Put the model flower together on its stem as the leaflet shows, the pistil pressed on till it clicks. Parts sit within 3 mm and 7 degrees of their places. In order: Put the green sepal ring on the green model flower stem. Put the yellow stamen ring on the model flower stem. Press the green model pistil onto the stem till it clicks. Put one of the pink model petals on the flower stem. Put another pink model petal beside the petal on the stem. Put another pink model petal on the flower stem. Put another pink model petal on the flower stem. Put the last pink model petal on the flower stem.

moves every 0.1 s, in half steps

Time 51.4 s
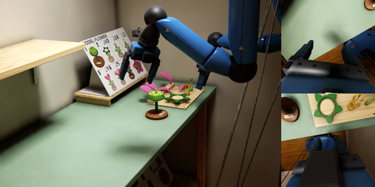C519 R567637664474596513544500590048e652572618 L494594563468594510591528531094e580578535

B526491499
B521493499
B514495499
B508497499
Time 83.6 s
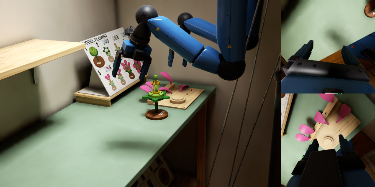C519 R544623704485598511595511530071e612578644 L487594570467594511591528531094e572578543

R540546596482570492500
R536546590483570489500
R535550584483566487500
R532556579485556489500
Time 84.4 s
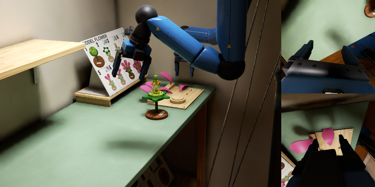C519 R555646732499600497593500462071e599573667 L487594571467594511591528530094e572578543

R502520502
R500512498
R500508498
R500504500
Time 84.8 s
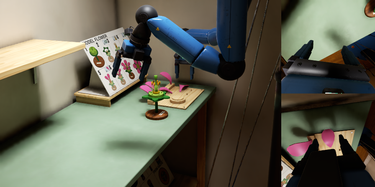C519 R555648732499600498593500462071e598572668 L487594570467594511591528530094e572578543

R500504500
hold
hold
R500500500
R500512500
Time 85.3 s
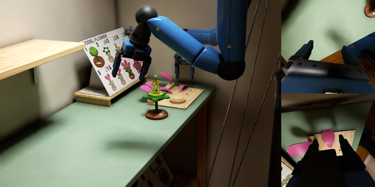C519 R555649732499600498593500462071e598572668 L487594570467594511591528530094e572578543

R498524500
R498532500
R498536500
R500530498
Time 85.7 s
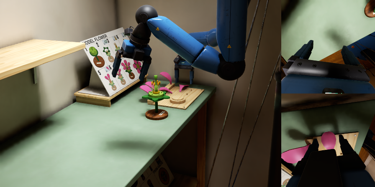C519 R555656732499600498593500462071e597571670 L487594570467594511591528530094e572578543

R500520498
R500512500
R500506500
hold
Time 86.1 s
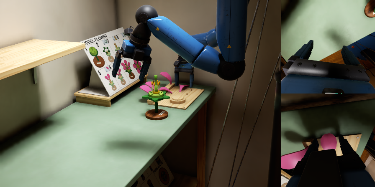C519 R555659732499600498593500462071e596571671 L487594570467594511591528530094e572578543

R500500500
R500500500500500500460
R500500500500500498460
R500500500500500500460
hold
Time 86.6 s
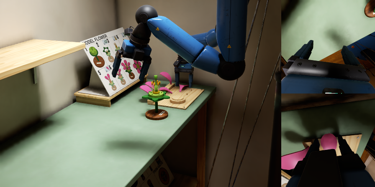C519 R555659732499600498593500462057e596571671 L487594570468594511591528530094e572578543

R502500500500500500460
R500498500500500500490
R500498500500500500490
R500500500500500500490
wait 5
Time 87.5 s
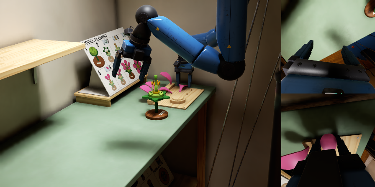C519 R555659732499600498593500462053e596571671 L487594570467594511591528530094e572578543

R502482500
R499464496500498500500
R490446484502496502500
R477432468505490505500
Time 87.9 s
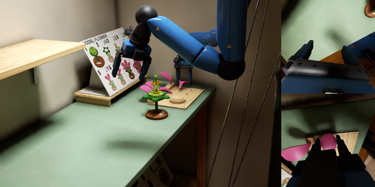C519 R554652731499600499593501464053e598573667 L487594571468594511591528530094e572578543

R458426448513476512500
R441428429520462518500
R432432417525454519500
R428434414527450519500
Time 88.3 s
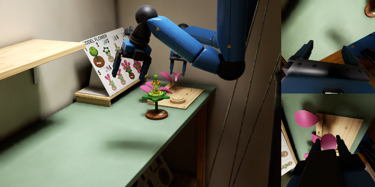C519 R542636716486598511598515490053e605577652 L487594570468594511591528531094e572578543

R426438414528450514500
R426440414525450513500
R425442412523450513500
R425442410523450513500
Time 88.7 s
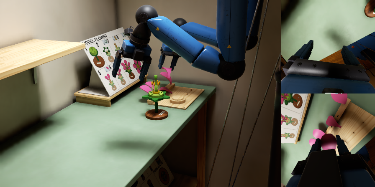C519 R526622697470593523593523530053e612578643 L487594570467594511591528530094e572578543

R424444404527448519500
R423446402530446524500
R425452402535448529500
R431460399540450532500
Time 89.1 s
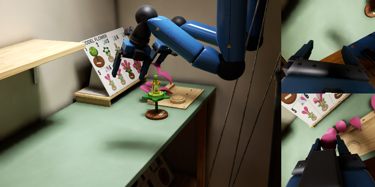C519 R510611676446580527569524568053e617578641 L487594570468594511591528530094e572578543

R438472397539456530500
R447488399534466525500
R467512417523480520500
R489532441513488512500
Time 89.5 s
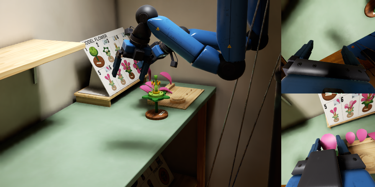C519 R499608656426561529547515587053e622578641 L487594570467594511591528530094e572578543

R501534467
R507528484
R507520494
R506512499
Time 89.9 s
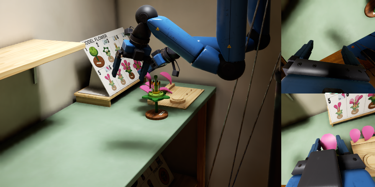C519 R500614651424558528544514589053e624578642 L487594570467594511591528530094e572578543

R504508499
hold
R500502498
hold
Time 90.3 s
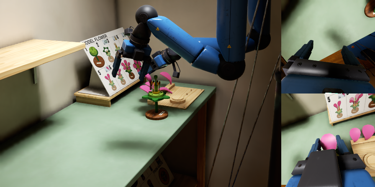C519 R500615651424559528544514589053e624578642 L487594570467594511591528530094e572578543

hold
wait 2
R500502500
R500508502502502500500
R500510502
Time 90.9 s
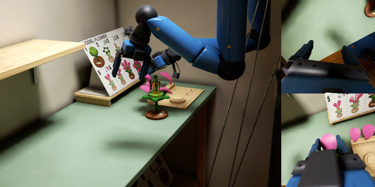C519 R500616651424558529544513589053e624578642 L487594570467594511591528530094e572578543

R500510500
R500510500
R502508500
hold
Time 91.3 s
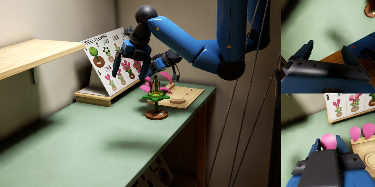C519 R500618651424558530545513589053e624578642 L487594570467594511591528530094e572578543

R503502497
R503502497
R504502501
R503504503
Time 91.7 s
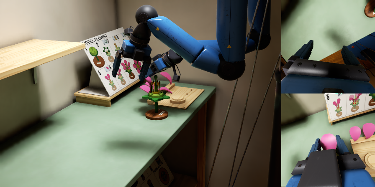C519 R500619651424558530544513589053e624578642 L487594570467594511591528530094e572578543

R501506504502502498500
R500504502503500497500
R498502498507500496500
R497504497511500495500
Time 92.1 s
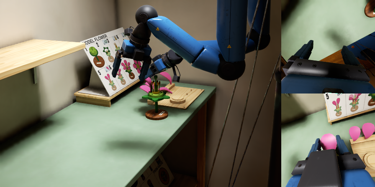C519 R500620651425559531545510589053e623578642 L487594570467594511591528531094e572578543

R497504495513500495500
R497506495511500495500
R497506495509500496500
R499508494507500496500
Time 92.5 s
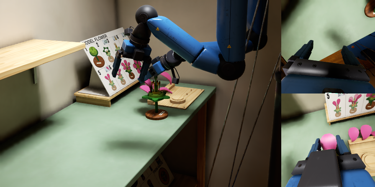C519 R500621649428558537546501589053e620578642 L487594570467594511591528530094e572578543

R500506498
R500504500
hold
hold
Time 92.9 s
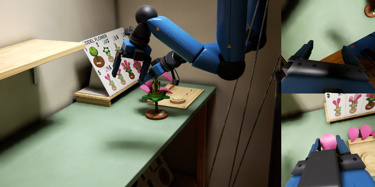C519 R500622649428558537546499589053e620578642 L487594570467594511591528530094e572578543

R500500500500500500510
hold
hold
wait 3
R502498500
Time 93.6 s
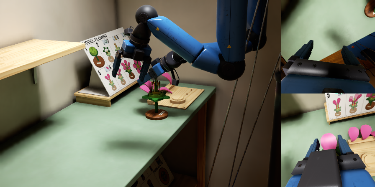C519 R499622649428558537546499589063e620578642 L487594570467594511591528530094e572578543

R509492494
R520482489
R529468494498500498500
R534458505497500495503
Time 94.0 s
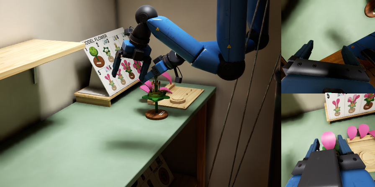C519 R503618648428559537546500589063e624578643 L487594570468594511591528530094e572578543

R532462532493500487500
R525474558489498478500
R522492581482498467500
R522510598478498458500
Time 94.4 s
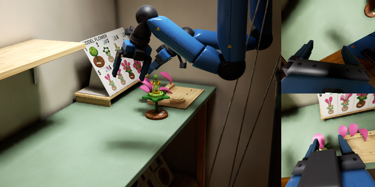C519 R509612657436570532545500590066e625578641 L487594570467594511591528530094e572578543

R521524606478498458500
R520532608481498459500
R518536611486498464500
R517540613489498470500
